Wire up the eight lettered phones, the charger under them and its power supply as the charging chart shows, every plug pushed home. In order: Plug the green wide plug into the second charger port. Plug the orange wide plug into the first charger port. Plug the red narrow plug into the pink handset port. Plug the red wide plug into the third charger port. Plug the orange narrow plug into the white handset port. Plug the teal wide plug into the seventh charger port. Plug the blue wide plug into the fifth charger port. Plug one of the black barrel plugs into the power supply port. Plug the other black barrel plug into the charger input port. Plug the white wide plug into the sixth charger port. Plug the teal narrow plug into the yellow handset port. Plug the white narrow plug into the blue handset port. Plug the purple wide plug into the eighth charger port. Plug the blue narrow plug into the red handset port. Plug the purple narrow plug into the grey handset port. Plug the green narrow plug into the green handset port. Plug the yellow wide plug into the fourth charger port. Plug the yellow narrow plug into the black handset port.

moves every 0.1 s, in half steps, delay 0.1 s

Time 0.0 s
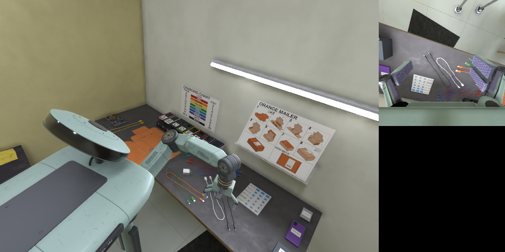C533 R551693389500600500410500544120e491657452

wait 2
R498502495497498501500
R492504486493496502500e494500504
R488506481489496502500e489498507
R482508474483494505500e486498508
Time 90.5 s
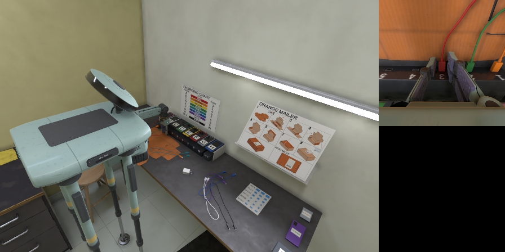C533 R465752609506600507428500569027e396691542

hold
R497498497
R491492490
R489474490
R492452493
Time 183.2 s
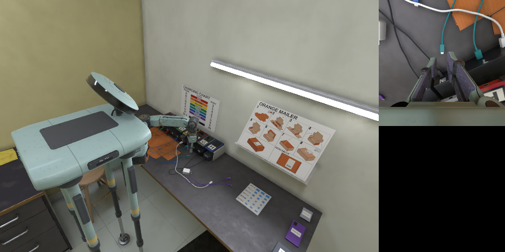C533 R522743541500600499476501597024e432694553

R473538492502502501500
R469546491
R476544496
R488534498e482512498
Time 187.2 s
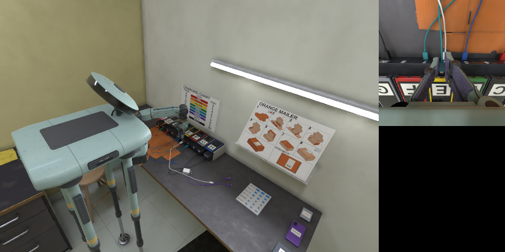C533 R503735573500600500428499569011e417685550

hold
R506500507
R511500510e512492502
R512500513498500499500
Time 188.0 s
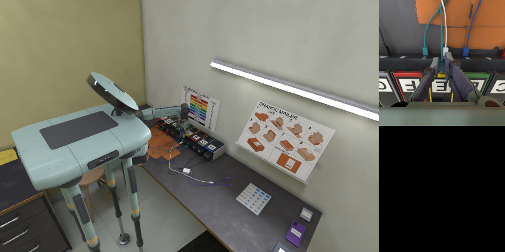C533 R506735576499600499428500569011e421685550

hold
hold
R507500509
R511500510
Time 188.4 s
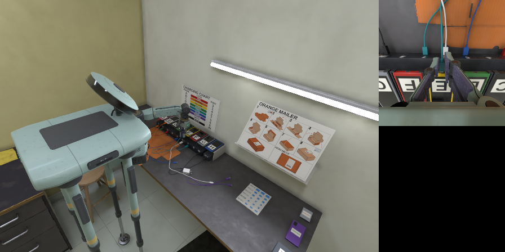C533 R506735576499600499428500569011e421685551

R511500510
R509500510
hold
hold
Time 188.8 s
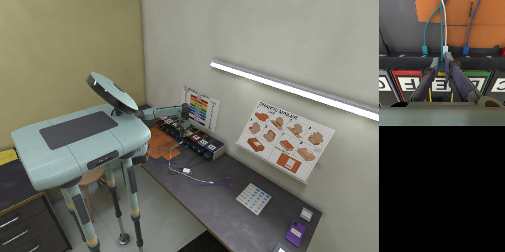C533 R507735577498600498428500569011e422685551

R504500506
R502500501
R498500499
R499500497
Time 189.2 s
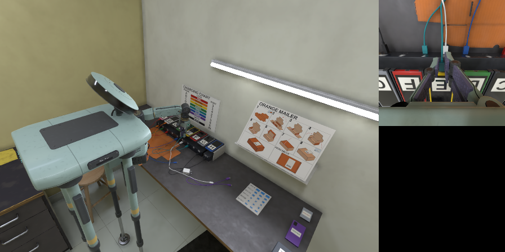C533 R507735577500600500428500569011e421685551

R499500497
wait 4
R499500497
hold
hold
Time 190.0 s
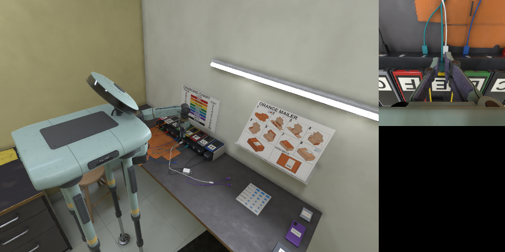C533 R507735576500600500428500569011e420685550

hold
R497498497500500500511
hold
hold
hold
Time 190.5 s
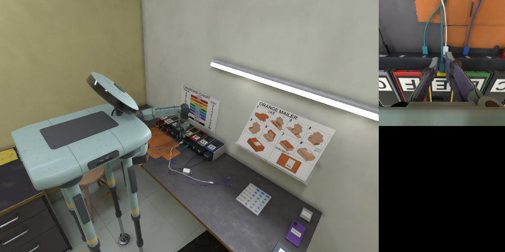C533 R506734576500600501428500569021e420685550

hold
hold
R499498497
R492492493
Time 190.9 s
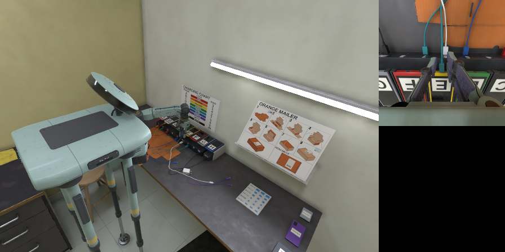C533 R506734576500600500428500569023e420685550

R491478488
R498458489e503472497
R513462475
R530482453
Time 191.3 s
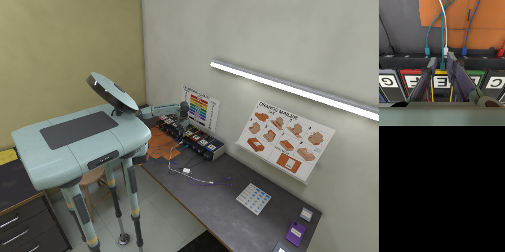C533 R506728572500600500428500569023e420681550

R543504428
R555514407497498501500e542496507
R563518397e550496508
R564518394500498500500e559498507
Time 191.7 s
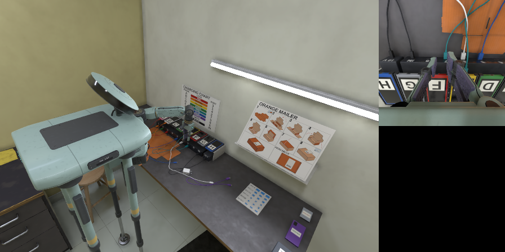C533 R517730554500600500427500568023e428680551

R565518392e566500505
R564518394e571500503
R565518392e579498499
R563518393498498499500e585502495
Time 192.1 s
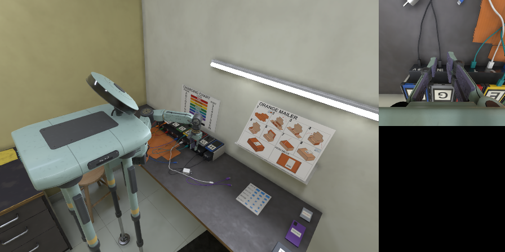C533 R532734530500600501427499568023e444680551

R563518393e589504490
R565520392e596500482
R564518394
R564516394498498499500
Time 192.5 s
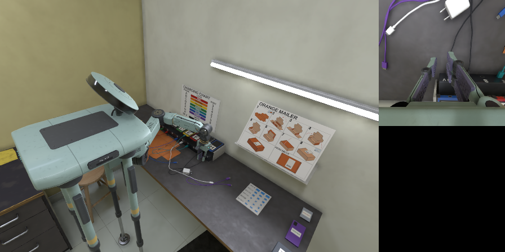C533 R546738506500600500426500567022e465680548

R561518397
R556518405501498498500e587502460
R549514418e571498462
R537508441e551500470
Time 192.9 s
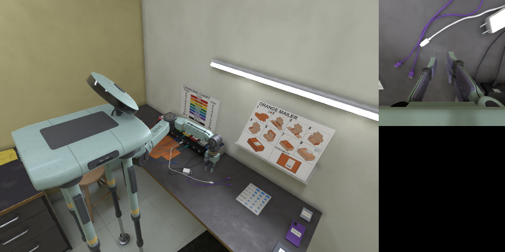C533 R558741486500600501425499566022e485681539

R523506461e530502481
R515504476
R509502486
R505502493
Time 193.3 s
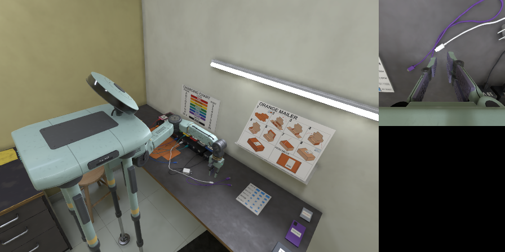C533 R562742479500600500425500566023e491681535

R501500496
hold
R500500500
hold
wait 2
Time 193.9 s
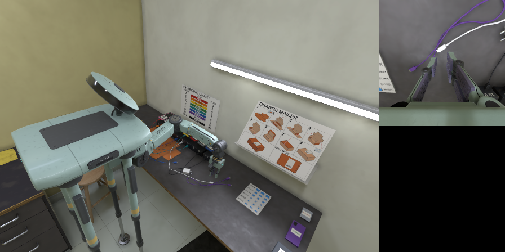C533 R562742479500600500425500566022e491681535

R498502499500508500496
R496504499500520500500
R492510497500536500500
R489514496500550500500
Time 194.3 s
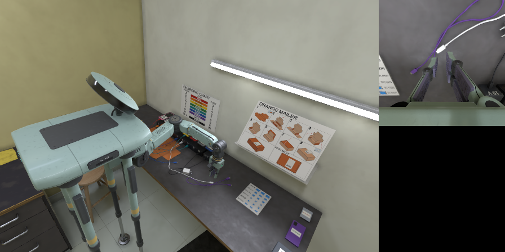C533 R561744478500600500436500577019e491683535

R487516495499558502500e496512505
R487516495499560502500e497508503
R488516493500562500500e497508503
R485518495500562500500
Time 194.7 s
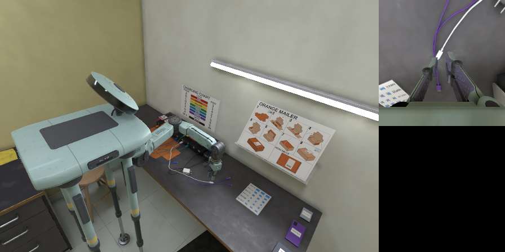C533 R558747477500600500476500597018e490685536

R487520495500554500500
R491524497500544500500
R494526498500528500500
R498528499500514500500
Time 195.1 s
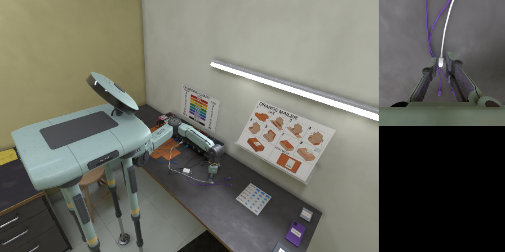C533 R556752476500600500510500600018e489689537

R500522500500506500500
R500516500500502500481
R500508500
hold
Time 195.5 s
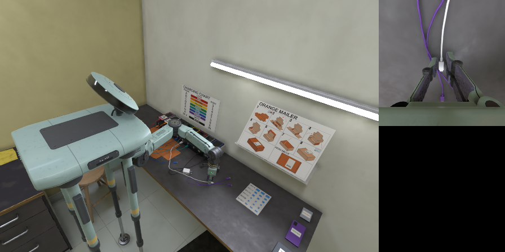C533 R556756476500600500512500599015e489692537

hold
hold
hold
hold
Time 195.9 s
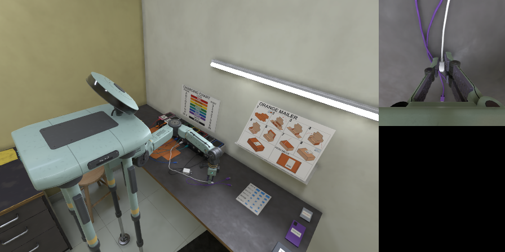C533 R556756476500600500512500599011e489692537

hold
hold
R498488499e497486501
R494472500
R489446500
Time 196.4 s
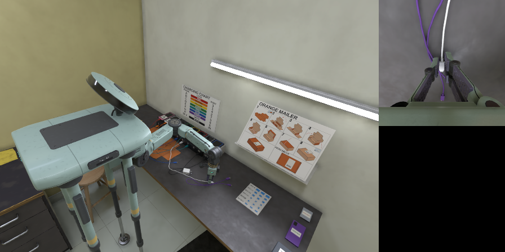C533 R555753476500600500512500599011e489689538

R483426500
R480414501499498502500e486456503
R478410503499496502500e482450504
R469406508500488500500e475446504
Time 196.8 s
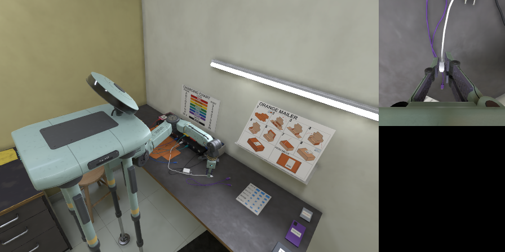C533 R551735477500600500510500599011e485680539

R459408513500478500500e465450508
R444406520499466502500e451448512
R435410525499458502500e437448515
R432422539499452502500e425454517
